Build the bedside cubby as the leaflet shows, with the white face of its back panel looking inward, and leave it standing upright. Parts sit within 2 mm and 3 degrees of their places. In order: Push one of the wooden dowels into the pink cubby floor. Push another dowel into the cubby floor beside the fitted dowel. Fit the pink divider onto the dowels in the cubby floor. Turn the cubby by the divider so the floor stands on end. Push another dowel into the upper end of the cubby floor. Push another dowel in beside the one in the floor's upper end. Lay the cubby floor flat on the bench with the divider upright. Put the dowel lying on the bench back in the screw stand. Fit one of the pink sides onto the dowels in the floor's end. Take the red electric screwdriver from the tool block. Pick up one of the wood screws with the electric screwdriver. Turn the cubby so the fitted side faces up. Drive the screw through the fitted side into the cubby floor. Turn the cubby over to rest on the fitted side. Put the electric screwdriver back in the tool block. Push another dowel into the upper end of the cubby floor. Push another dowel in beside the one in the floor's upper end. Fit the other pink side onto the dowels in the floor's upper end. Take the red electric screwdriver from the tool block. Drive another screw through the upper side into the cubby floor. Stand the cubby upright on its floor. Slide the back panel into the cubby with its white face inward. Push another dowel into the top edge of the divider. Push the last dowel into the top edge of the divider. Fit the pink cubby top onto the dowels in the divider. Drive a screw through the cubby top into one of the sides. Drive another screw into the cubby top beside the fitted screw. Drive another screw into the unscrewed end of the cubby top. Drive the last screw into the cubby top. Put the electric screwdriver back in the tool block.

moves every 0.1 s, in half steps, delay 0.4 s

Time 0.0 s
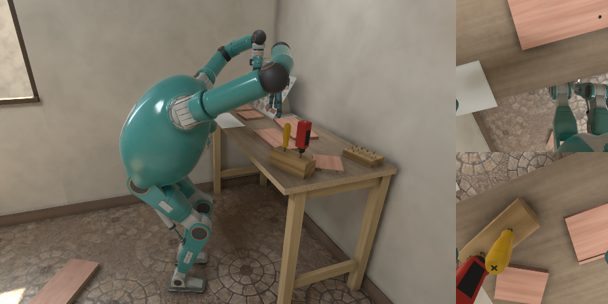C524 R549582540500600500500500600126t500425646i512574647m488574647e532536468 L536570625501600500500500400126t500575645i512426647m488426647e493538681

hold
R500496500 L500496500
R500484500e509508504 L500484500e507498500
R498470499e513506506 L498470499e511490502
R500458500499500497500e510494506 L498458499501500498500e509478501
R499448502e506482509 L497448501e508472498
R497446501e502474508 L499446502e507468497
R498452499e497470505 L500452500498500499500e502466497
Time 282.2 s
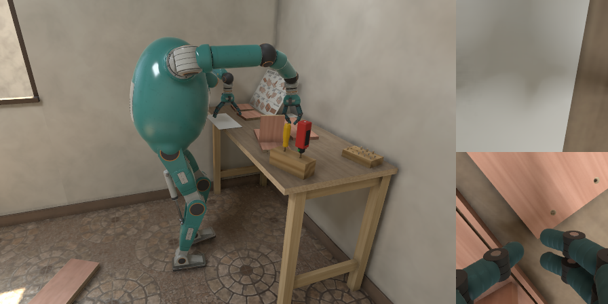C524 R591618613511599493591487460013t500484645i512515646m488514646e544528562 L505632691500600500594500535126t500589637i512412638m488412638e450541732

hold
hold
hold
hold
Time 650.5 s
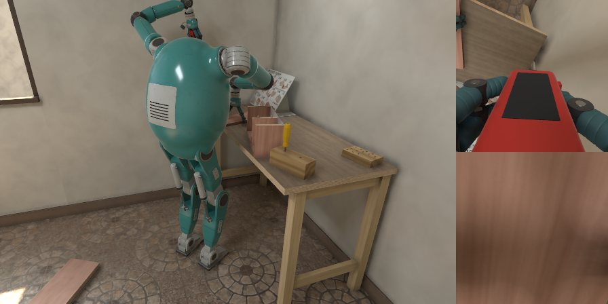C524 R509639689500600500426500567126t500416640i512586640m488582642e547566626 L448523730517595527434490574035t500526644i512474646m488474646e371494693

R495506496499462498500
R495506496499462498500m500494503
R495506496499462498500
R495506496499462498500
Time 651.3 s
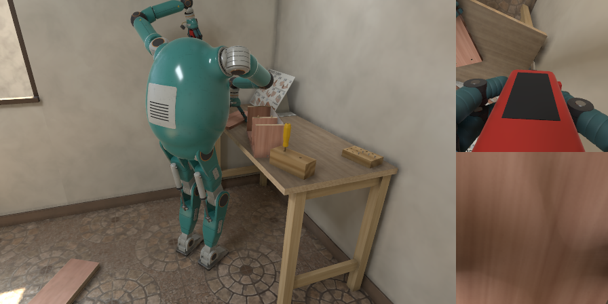C524 R507639689500600500404499530126t500416640i512586640m488581642e547565627 L448523730517595527434490574035t500526644i512474646m488474646e371494693

R495506496499462498500t500517507m500495502
R495506496499462498500i500476510
R496506498499462498500
R496506498499462498500
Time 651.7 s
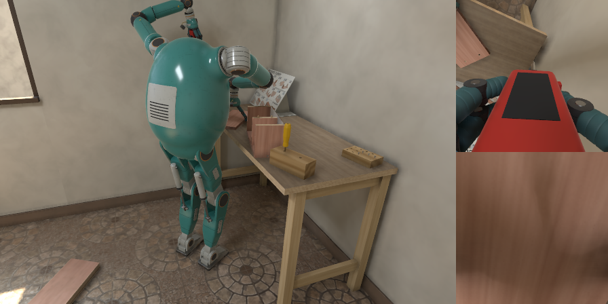C524 R506640689500600500400500506126t500416640i512586640m488581642e547564628 L448523730517595527434490574035t500526644i512474646m488474646e371494693

R489506495502462499500
R479506491502464499500i500474510
R468506484499472498500
R460506480499480498500m500496502
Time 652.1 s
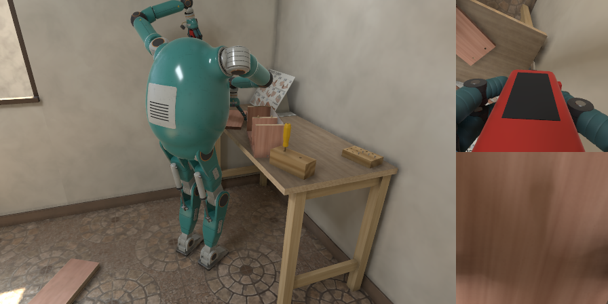C524 R505640689500600499401500487126t500416640i512586640m488582642e546564628 L448523730517595527434490574035t500526644i512474646m488474646e371494693

R456506477
R455506479i500477509m500498501
R465506483
R480506490
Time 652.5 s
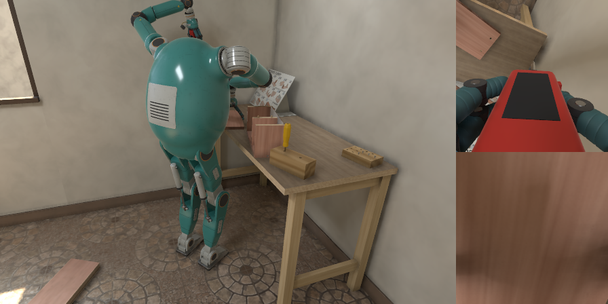C524 R500640687500600500404500472126t500415639i512584640m488580642e545564629 L448523730517595527434490574035t500526644i512474646m488474646e371494693

hold
Rt500520508i500479508m500499500
hold
R492506496500494500500
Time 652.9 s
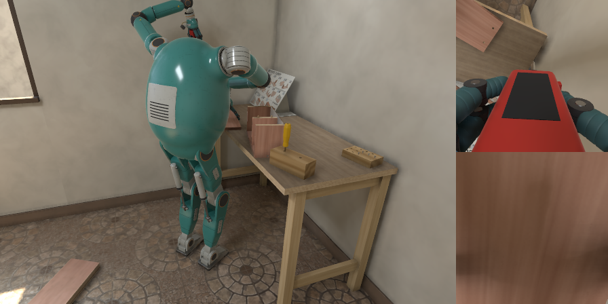C524 R494640684500600500405500470126t500414639i512583641m488580643e543565630 L448523730517595527434490574035t500526644i512474646m488474646e371494693

R482506493500486500500
R476506491500478500500
R470506490500476500500
R472506488499476498500
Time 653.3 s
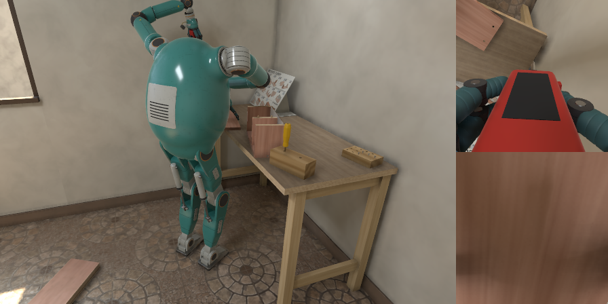C524 R493640684500600500405500468126t500415639i512584641m488581642e543565630 L448523730517595527434490574035t500526644i512474646m488474646e371494693

R473506490499476498500
R479506491500480500500
hold
hold
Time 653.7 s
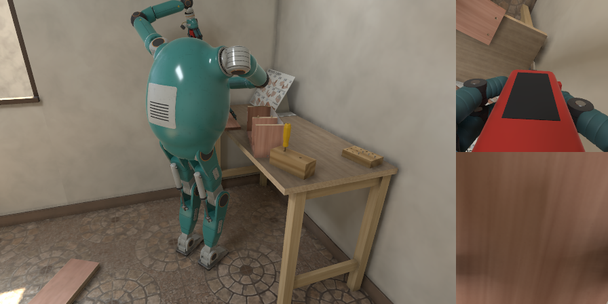C524 R489640682500600500410500456126t500415639i512584641m488580642e541565631 L448523730517595527434490574035t500526644i512474646m488474646e371494693

Rt500520509i500477509m500499501
hold
Rt500510505i500489505m500499500
Rt500500499i500499500m500499500
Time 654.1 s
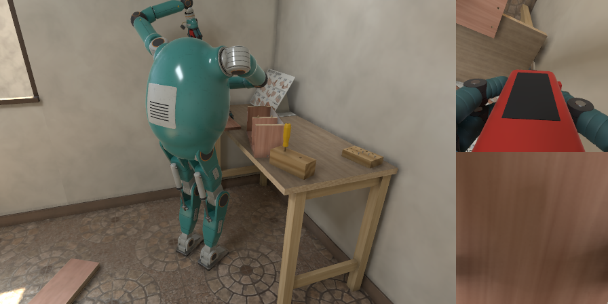C524 R486640681500600500414500450126t500415639i512584641m488581642e540565631 L448523730517595527434490574035t500526644i512474646m488474646e371494693

Rt500498498i500501499m500501499
Rt500497498i500502498m500503498
R500502500500498500500t500497498i500503498m500504497
R500498500m500504497
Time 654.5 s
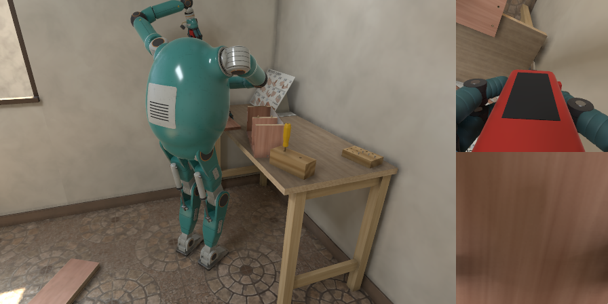C524 R486640681500600500414500449126t500414638i512586640m488581642e540565631 L448523730517595527434490574035t500526644i512474646m488474646e371494693

hold
Ri500502498m500503498
Rt500499499m500503498
Rm500503498
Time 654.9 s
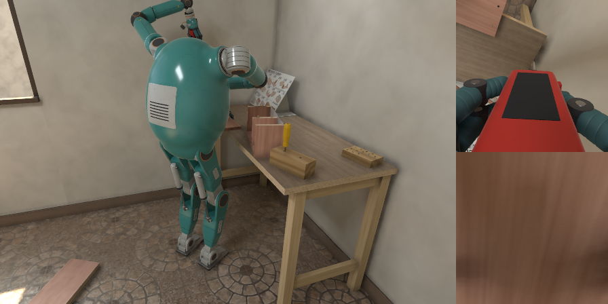C524 R486640681500600500415500448126t500411636i512588638m488584639e540565631 L448523730517595527434490574035t500526644i512474646m488474646e371494693

Rm500503499
R500482500i500499500
R500452500t500504503i500496503m500497502
R502446506500510500500t500499500i500500501m500499501
R503470515500526500500t500504503i500496503m500495503
R505490521500532500500t500501501i500499501m500499501
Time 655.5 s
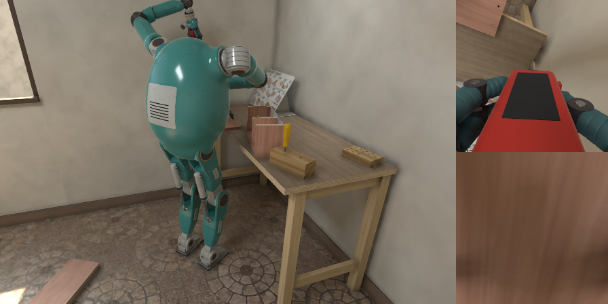C524 R486640681500600500415500448126t500410635i512590636m488589636e540564632 L448523730517595527434490574035t500526644i512474646m488474646e371494693

R506498518500528500500t500499500i500501500m500501500
R504500512500518500500t500498499i500502499m500502499
R501500504500508500500
hold
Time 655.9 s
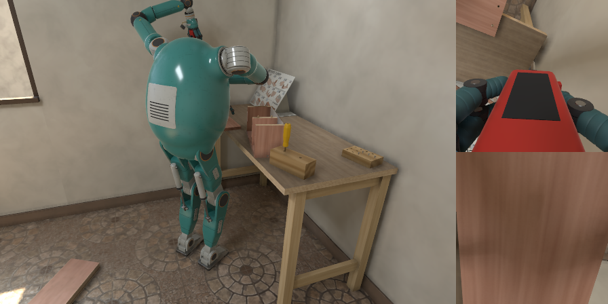C524 R487631683500600500409500459126t500412637i512587638m488587638e540561633 L448523730517595527434490574035t500526644i512474646m488474646e371494693

hold
hold
hold
B498501499
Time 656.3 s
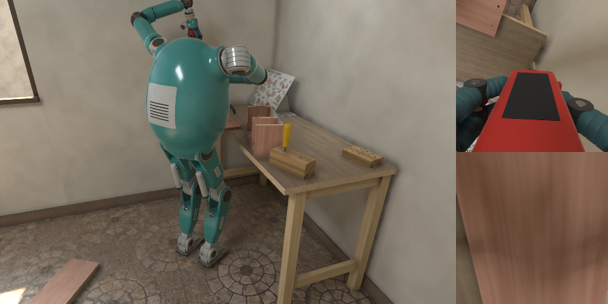C524 R487631686500600500405500470126t500411637i512589638m488588638e540561633 L448523730517595527434490574035t500526644i512474646m488474646e371494693

B493506495
B486512490
B478518485
B472523481
B467528477
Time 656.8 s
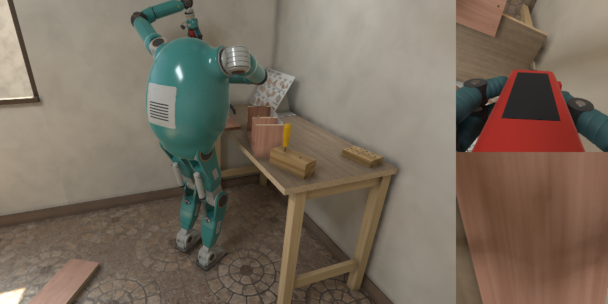C524 R487631685500600500404500471126t500411637i512589638m488588638e538561632 L448523730517595527435490575035t500526644i512474646m488474646e370494693

B463532474
B460534472
B458536471
B458536471
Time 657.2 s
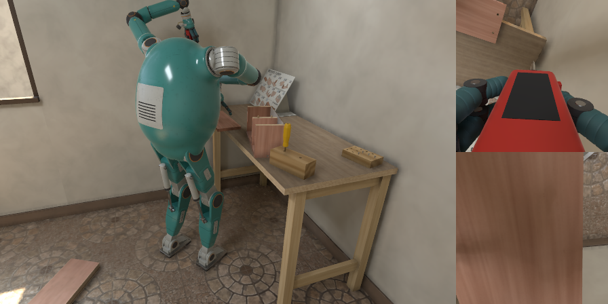C524 R475631679500600500403500477126t500411637i512589638m488588638e526561624 L439523726518595526440490579035t500526644i512474646m488474646e361494694

B460535472
B463533473
B466529476
B471525480
